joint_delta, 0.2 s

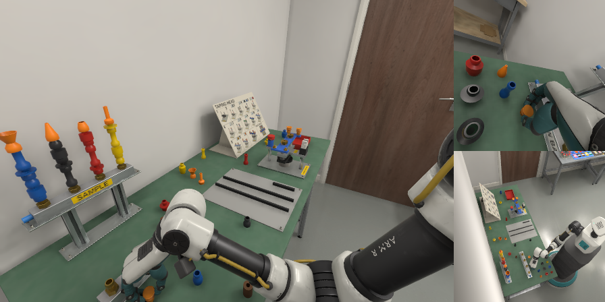R joints 14 7 109 23 -87 -21, 487 -212 26, 0 1 -100, 89 46 0, 17, tips 15 31 124, 23 63 125, 7 64 125, -10 40 63, -21 39 56. Torso joints 378. Base. Camera 264 20 510, 16 -88 -44, -99 -17 -1

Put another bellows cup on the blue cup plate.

R524542531532458546485t500508498i499494499m499495499r500500497l500500498 B500500500
